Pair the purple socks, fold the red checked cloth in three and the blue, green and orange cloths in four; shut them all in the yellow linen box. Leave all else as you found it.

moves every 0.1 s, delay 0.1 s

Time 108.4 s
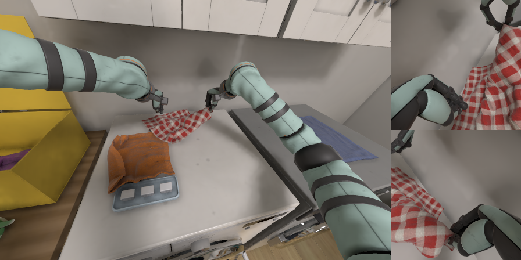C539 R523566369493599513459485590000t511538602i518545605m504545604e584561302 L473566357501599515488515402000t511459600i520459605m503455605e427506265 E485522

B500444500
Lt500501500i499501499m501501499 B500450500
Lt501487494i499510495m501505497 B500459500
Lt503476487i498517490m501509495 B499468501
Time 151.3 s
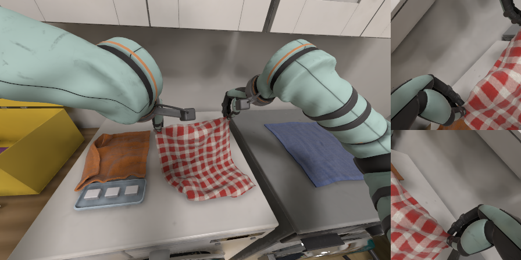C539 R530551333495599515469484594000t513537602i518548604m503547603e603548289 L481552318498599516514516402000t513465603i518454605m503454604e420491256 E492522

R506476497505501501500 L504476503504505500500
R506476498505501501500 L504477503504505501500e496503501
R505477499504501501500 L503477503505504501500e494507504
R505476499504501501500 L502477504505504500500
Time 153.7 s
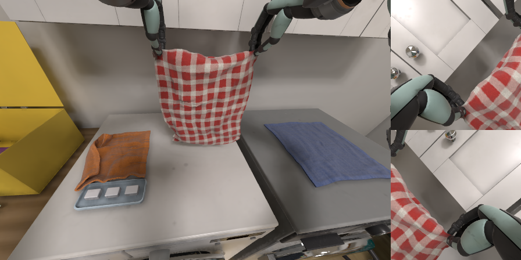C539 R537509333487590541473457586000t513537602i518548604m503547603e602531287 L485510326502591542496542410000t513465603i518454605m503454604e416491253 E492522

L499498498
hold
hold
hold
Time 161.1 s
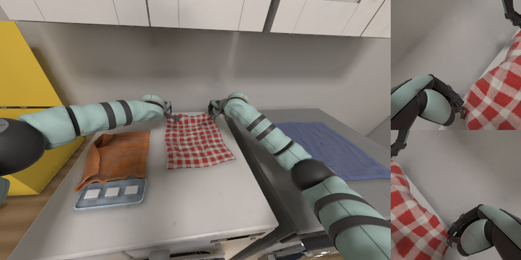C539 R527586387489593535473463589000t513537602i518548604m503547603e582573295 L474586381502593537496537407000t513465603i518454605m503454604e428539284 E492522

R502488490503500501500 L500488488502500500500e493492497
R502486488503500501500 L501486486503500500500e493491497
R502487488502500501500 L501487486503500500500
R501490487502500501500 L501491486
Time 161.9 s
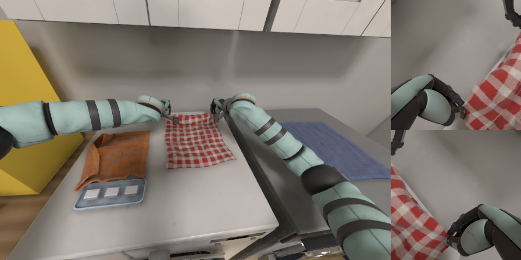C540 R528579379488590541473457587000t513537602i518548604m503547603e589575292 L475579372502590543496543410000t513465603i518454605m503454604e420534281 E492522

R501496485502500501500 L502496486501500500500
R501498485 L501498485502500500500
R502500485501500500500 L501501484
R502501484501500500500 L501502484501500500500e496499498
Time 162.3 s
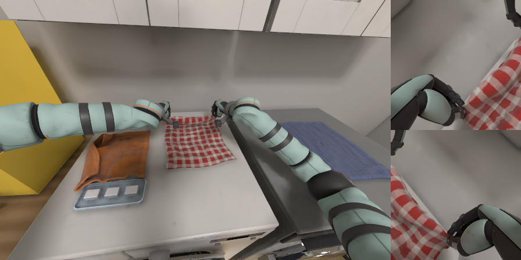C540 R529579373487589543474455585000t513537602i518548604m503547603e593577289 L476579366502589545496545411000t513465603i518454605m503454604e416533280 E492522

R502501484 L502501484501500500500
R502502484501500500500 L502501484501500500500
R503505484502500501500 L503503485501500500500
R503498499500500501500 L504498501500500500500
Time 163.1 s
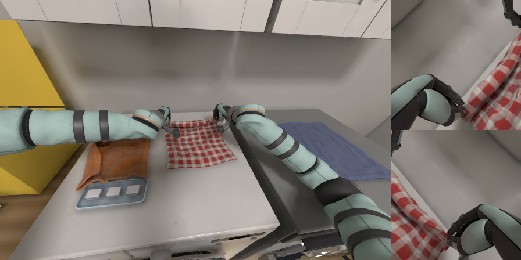C539 R530579368487588545474453585000t513537602i518548604m503547603e598579287 L477580360503589546496546412000t513464603i518454605m503454604e415534279 E492522

R503499500
Re501495502
R502499499e503492502
Re503491501
R499497498
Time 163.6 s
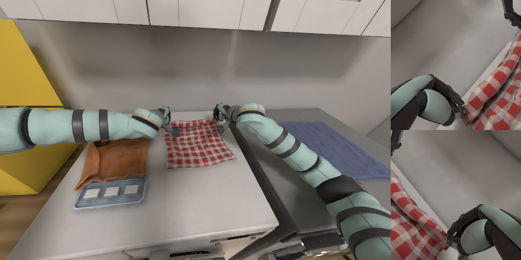C540 R529579367487589544474454585000t513537602i518548604m503547603e597577287 L477580360503589546496546411000t513464603i518454605m503454604e413533278 E492522

L498498498
hold
hold
hold
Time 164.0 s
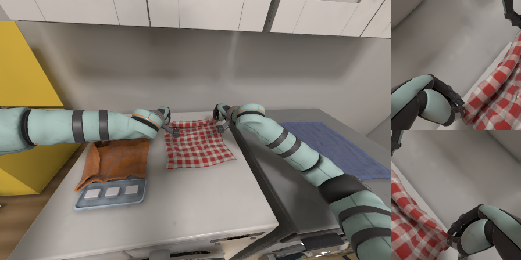C539 R529579368487589545474453585000t513537602i518548604m503547603e598576287 L477580360503589546496546412000t513464603i518454605m503454604e414533279 E492522

hold
R499498498e506484502
Re513466504
Re513459503
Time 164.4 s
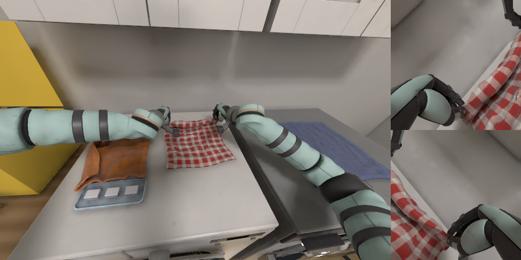C539 R529579367487589545474453585000t513537602i518548604m503547603e599573287 L477580360503589546496546412000t513464603i518454605m503454604e414533278 E492522

Re509460503
Re505461502
Re502464502
R500498499e498464502
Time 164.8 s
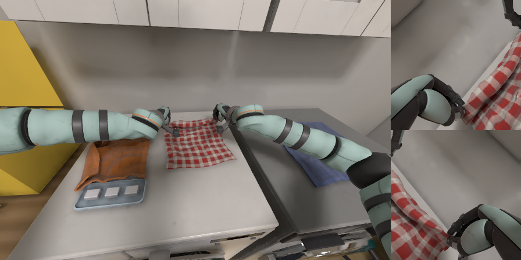C540 R529579367487588545474453585000t513537602i518548604m503547603e604555288 L477580360503589546496546411000t513464603i518454605m503454604e414533279 E492522

Re495467502
Re494468501
R500499498e492469501
Re492476501
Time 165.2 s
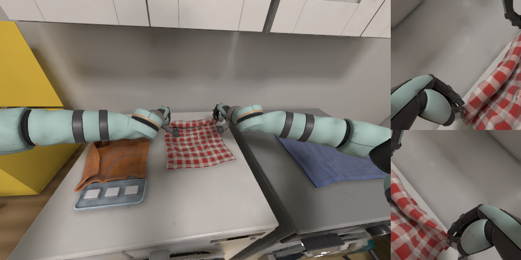C539 R529579368487588545474453584000t513537602i518548604m503547603e604540288 L477580360503589546496546412000t513464603i518454605m503454604e414533279 E492522

hold
hold
hold
R501501492 L501500493
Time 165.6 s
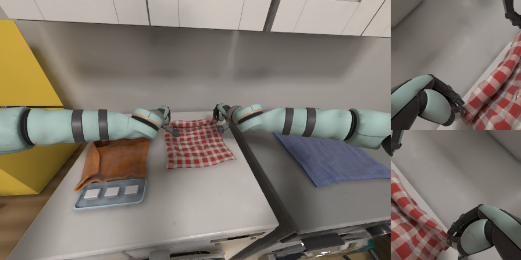C540 R529578367487588545474453584000t513537602i518548604m503547603e602533287 L477580360503589546496546412000t513464603i518454605m503454604e414533278 E492522

R502505486 L501502486
R502506484500499500500 L501503484
R501506484 L502504485501500501500
R501506485 L502505486
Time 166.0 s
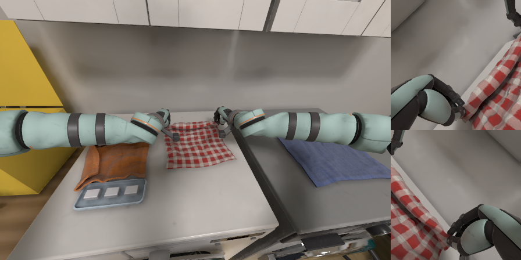C540 R530581363487588545474453584000t513537602i518548604m503547603e605534286 L477581356503588547496547412000t513464603i518454605m503454604e412534278 E492522

R502507487 L501507487
R501507488 L501507488
R501507488 L501507489
R501506490 L500507490e500502500
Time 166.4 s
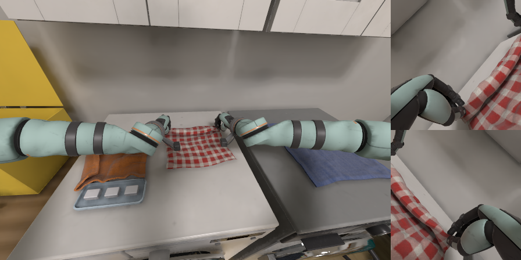C540 R531584358486588545474453584000t513537602i518548604m503547603e607536284 L478584350502588547496547412000t513464603i518454605m503454604e411536278 E492522

R500506492 L500506491499500500500
R500506492 L501505492
R501506492 L501506493
L500503495
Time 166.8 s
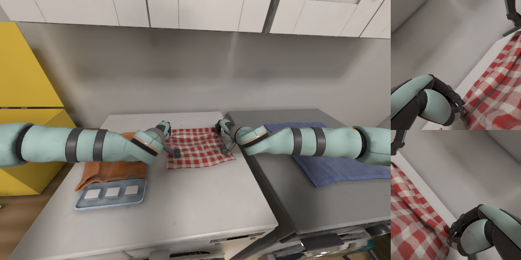C539 R531588354486588545474453584000t513537602i518548604m503547603e608539284 L478588347502588547496547412000t513464603i518454605m503454604e410537278 E492522

hold
hold
hold
R499498498499500500500 Lt501489496m500503499
R499498497i499493498 L500498498499500500500t500497499i500503499m500499500
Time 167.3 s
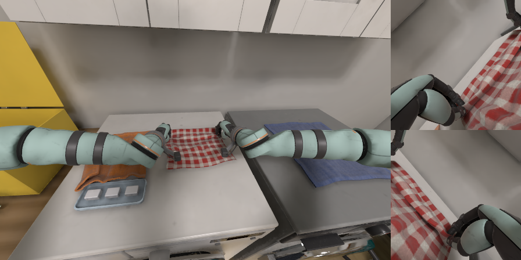C539 R532589353486588545473453584000t513537602i518548604m503547603e609539284 L479589346502589547496547412000t513464603i518454605m503454604e410538278 E492522

R500498497499500500500t501505498i499495499m500499500 L500498497t500505501i500498500m500496501
R500498497498500500500t500496501i499501500m500503501 L500498497499500500500t499507501i500496500m500496501
Rt500489503i499505501m500506502 L500498497498500500500t499511501i500493500m500493500
R499498498499500499500m500505501 L500498497t500506501i500496500m500497500
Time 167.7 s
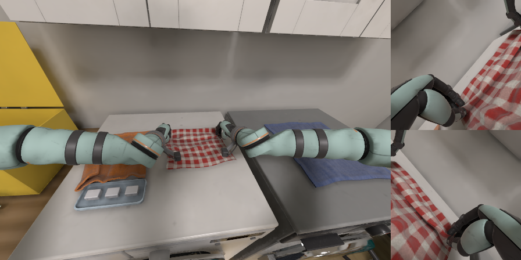C539 R531589352486589543474455585000t512536602i518548604m503548604e609538284 L479589345502589545496545411003t513468604i518452605m503451605e410537278 E492522

R500498497499500499500t500488502i500507501m500506501 L500498497499500500500t500507500i500494500m500494500
R500498497499500500500t500495500i500502500m500502500 L500498497499500500500t500503500i500497500m500497500
R500498497499500500500t500494500i500505500m500505500 L500498497499500500500t500505500i500495500m500494500
R499498497498500499500t500499500i500501500m500501500e497495502 L500498498498500499500t500503500i500497500m500497500
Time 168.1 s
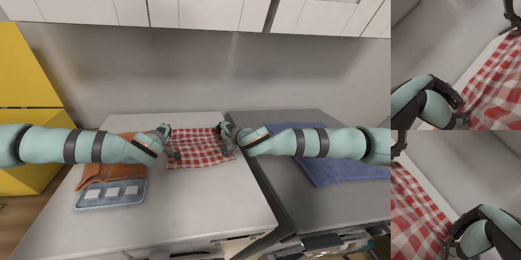C539 R532589352487590541473457586017t512524605i517554605m503554605e609538283 L479589344502590543496543410018t513476604i518446605m503445605e410537278 E492522

R499498497t500494500i500506500m500506500 L500498498t500505500i500495500m500495500
R500498497498500499500 L499497497498500500500t500504500
R501494497496499499500 L499494496496501501500
R502490496495498498500 L499490495494502500500
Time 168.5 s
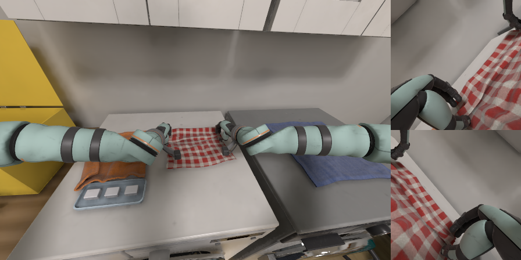C540 R532588350488591539473460587026t512520605i517559605m503559605e609535283 L479588343502591541496541409027t512480604i518441605m503441605e410535277 E492522

R502488495494498498500 L499488495494502500500
R502488495493497498500 L498488495494503501500
R503487496493495497500 L497487495493506501500
R504486497493492496500 L496486495492508501500e495487493
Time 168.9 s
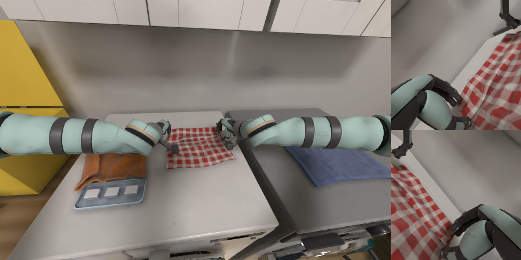C540 R533585349489595530468468590030t512518605i517560605m503561605e609530281 L478584342502595532492532406029t512482604i518440605m503440605e409531276 E492522

R504485497494490497500 L495485496492509501500e496486493
R504484497494490497500 L496485495492510501500
R505485497493491496500 L496485495493510502500
R504486497493491497500 L496485496494509501500
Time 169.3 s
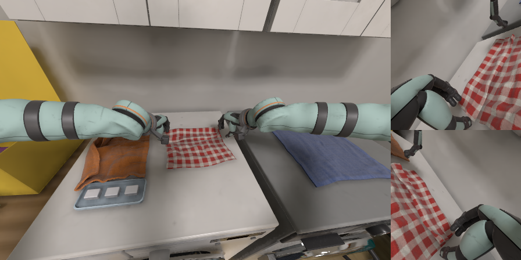C540 R535579348491598519455479587030t512518605i517560605m503561605e610525278 L477579340504598520479520404029t512482604i518440605m503440605e406525272 E492522

R502491497496494498500 L497491497496506500500
hold
hold
R500499499
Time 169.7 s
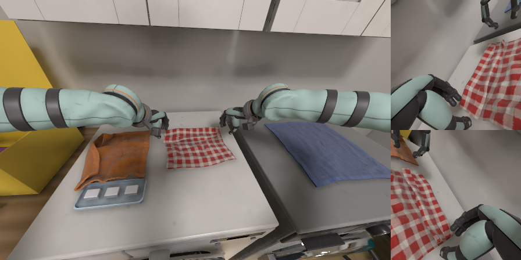C540 R536575347492599512447486584030t512518605i517560605m503561605e610523277 L476575339505599514470515406029t512482604i518440605m503440605e405523270 E492522

R500499498500499500500 L500499498500501501500
R500499494499494499500 L502499494499506501500
R500500490499489498500 L504500490498511501500
R500500489498487498500 L505500488497513502500
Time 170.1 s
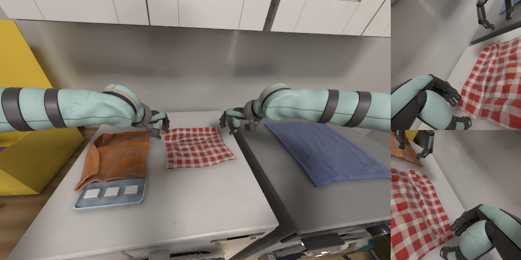C540 R536576345493599510442487580030t512518605i517560605m503561605e611523277 L477576337504599512464513408029t512482604i518440605m503440605e404523270 E492522

R500500489498486498500 L505500487497514502500
R500500489498486498500e500502501 L506500488498514502500
R500501488498486497500e499500501 L506501488498514502500
R500501488498486497500 L506501488497514502500
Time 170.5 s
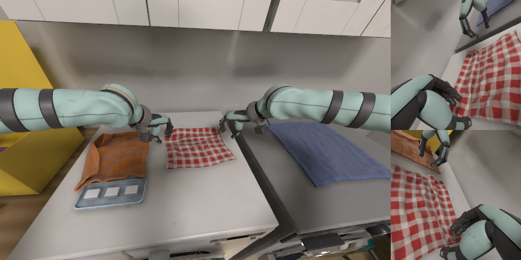C539 R536577341494600506426492567030t512518605i517560605m503561605e612524276 L479577332503600508445508417029t512482604i518440605m503440605e403524269 E492522

R499501488498486498500 L505501488497514502500
R500500489498486498500 L505500488497514501500
R500500489498486497500 L505500487497514501500
R500500489498486497500 L506500487497514502500
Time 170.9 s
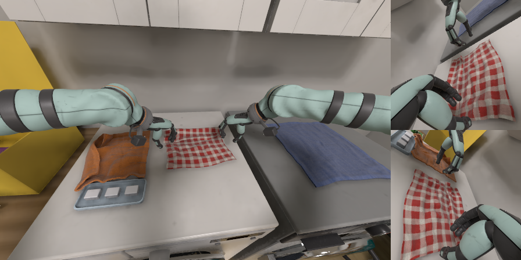C539 R536578336497600502413496549030t512518605i517560605m503561605e613525276 L481577327502600503428503431029t512482604i518440605m503440605e402526270 E492522

R500501488498486498500 L506501487497514502500
R499503489499485499500 L505504489499514501500
R499506490500485499500 L505506490500515500500
R499507491500485500500 L505507490500516500500
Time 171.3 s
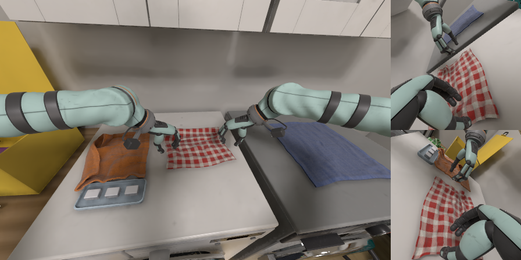C539 R536579332500600500404499528030t512518605i517560605m503561605e613528277 L484579322499600500414500448029t512482604i518440605m503440605e402529271 E492522

R500507491500484500500 L505507490500516500500
R500507490500484500500 L506507489499516500500
R500506490500484500500 L506507489499515500500e505511506
R500507490500484499500 L505507490500515500500e504511505
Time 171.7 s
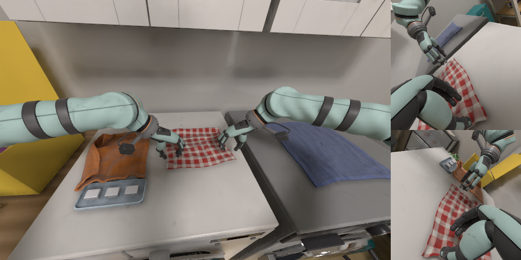C539 R536583328499600500400499504030t512518605i517560605m503561605e613531278 L487583318499600500404499471029t512482604i518440605m503440605e403534273 E492522

R499506491500486499500 L505506491500515500500e504513505
R499503494499491500500 L503503494500509500500e504509504
Le502504502
R500499499500500500500
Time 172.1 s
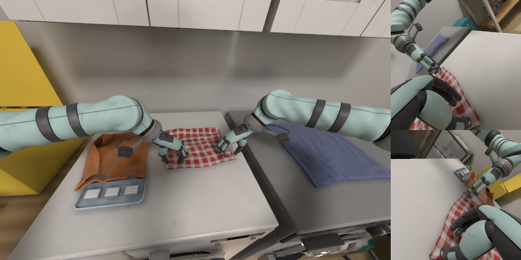C539 R536586325500600500401500487030t512518605i517560605m503561605e611533280 L488586315499600500401499487029t512482604i518440605m503440605e404538274 E492522

hold
L499499499
R499502499 L500503499
R499506499 L501507500
R499508499 L501508500500501499500
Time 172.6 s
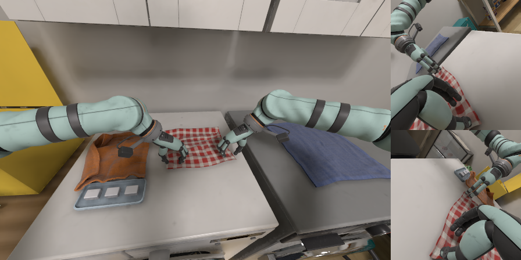C539 R536586325500600500401500487030t512518605i517560605m503561605e611534280 L488586315499600500401499487029t512482604i518440605m503440605e404538275 E492522

R499507499501501499500 L501507500
R499504499 L500504500
R499500499500500500500
hold
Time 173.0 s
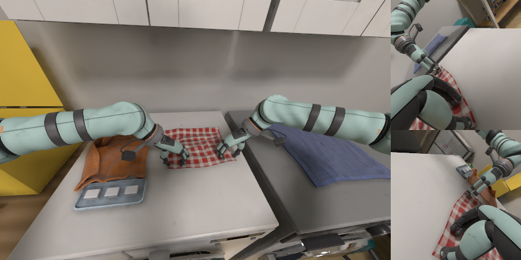C540 R536590325501600501401501488030t512518605i517560605m503561605e611535281 L489590316500600499401500488029t512482604i518440605m503440605e405541275 E492522

hold
R500499499 L500499498
R500504499 L500504498
R500508499 L499509499
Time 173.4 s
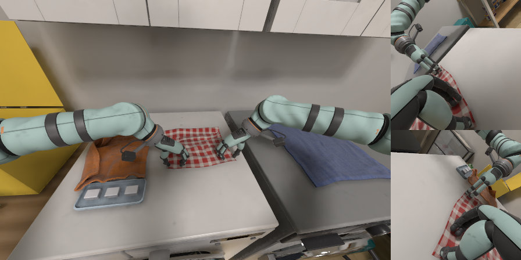C540 R536590325500600500401500488030t512518605i517560605m503561605e611535281 L489590316500600500401500488029t512482604i518440605m503440605e405541275 E492522

R500507499 L499507499
R500505499 L499504499
R500503500t501500500
R500502500i501501501 Lt501501501i500500501m500500501
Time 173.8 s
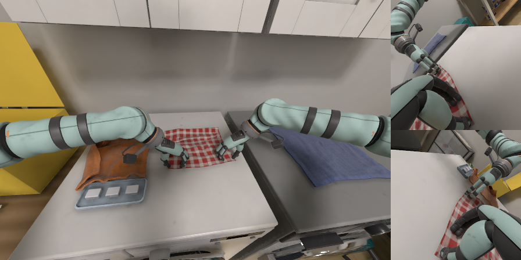C539 R536592326500600501401500488030t512518604i517560605m503560605e611537282 L489592316500600500401500488029t512481604i518440605m503440605e405543276 E492522

L500503500500500500500
Rt502501500 L500502500t501501501i500499501m500499501
hold
R500501499i501502500 L499502499t501501500
L499501499t501501500
Rt500502500i500500501m500498500 Lt501499500i500501500m500501500
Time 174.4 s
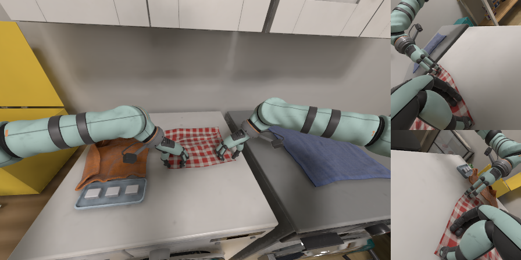C539 R536592326500600500401500488029t513518604i518560605m503560605e611536282 L489592316500600500401500488029t512481605i518440606m503440605e405543276 E492522

R500500499t500506499i499496500 L500501499m500502500
R499500499t500512497i499492498m500497499 L501501499t500497500i500503500m500503500
R498500499t501517496i499488497m500495499 Lt501494499i500505499m500502499
Rm500495499 L501502500t501487497i500509498m500504499
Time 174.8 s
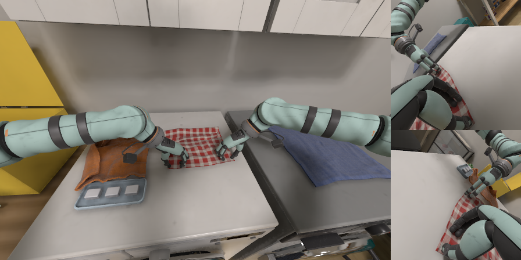C539 R536592326500600500401500488018t513526603i517556605m503558605e611536282 L489592316500600500401500488026t513480605i518441606m503442605e405542276 E492522

R499500499i500492498m500496499 L502501499t501483495i499512497m500506498
R498500499t500502500i500497500m500497500
Rt499490504i501505503m500500502 L501501499i500507498m500504499
R498500498t499491503i501506502m500502501 Lt500496500i500505499m500503500
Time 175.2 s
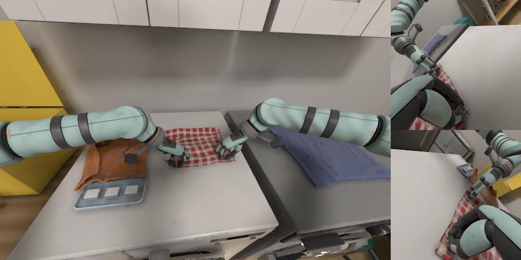C539 R535592325500600500401500488002t514535601i517547603m503554604e611536282 L490592316500600500401500488003t514465600i517452603m503447604e405543276 E492522

Rt499499501i500501501m500500501 L501500499t500497500
R498501499t501509497i500495498m500497499 L501501499t500496499i500504499m500503500
R498501499t501513496i500493498m500495499 L501502500t501495498i500506498m500503499
R498501499 L501502500t501494498
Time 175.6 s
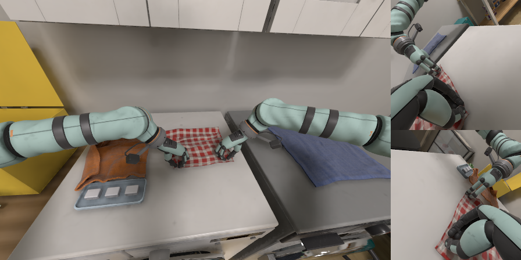C539 R534592325500600500401500488003t514534602i517547603m503553604e610536282 L491592316501600500401501488001t514464601i517452603m503449604e406543276 E492522

R498501499 L502502499
R498501499t501506498i499496499m500498500 Lm500502500
R498501499m500498500 L502502500
R498502499i500496499
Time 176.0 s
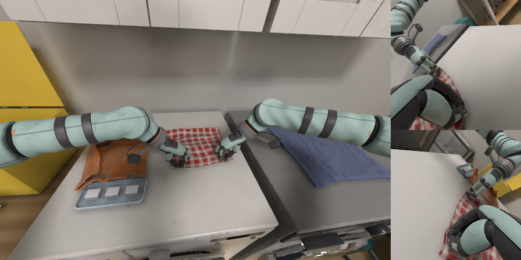C539 R534592325500600500401500488000t513538601i517544603m503549603e610537283 L491592316501600500401501488000t514464601i518453603m503451603e406543277 E492522

Rt501507498i500495499m500498500 L501501499t500493498i500506498
Lm500502500
Rt502508497 L500502499i499507498
Rt502509497i500495498m500499500
Rm500498500
R500502500 L500502500t501492497i500508497m501502499
Rt502509496i499494498
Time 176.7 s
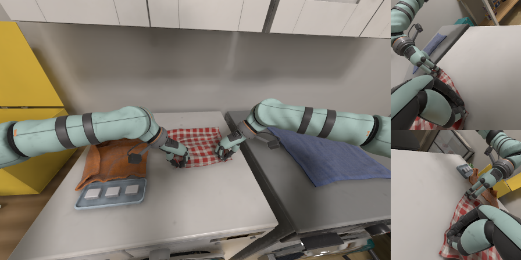C539 R533592325500600500401500488000t512538602i518543603m503546604e610537283 L492592316501600500401501488000t514464602i517453604m503452604e407543277 E492522

R500501499 L500501500
R500496499t502509496 L500496500
R500492500 L500492499
R500488499 L500488499
R499485499 L499485499501500501500
